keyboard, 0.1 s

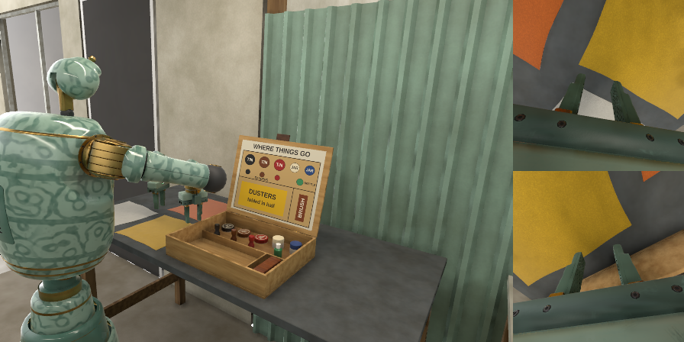R -245 534 1323, 0 100 0, 82 0 58, 42. L -431 534 1483, 0 100 0, -29 1 -96, 38. Base. Camera 599, 1 23 97, 100 -4 0

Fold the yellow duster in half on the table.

R> d2 f5 w5 q3 L> d1 f4 e3
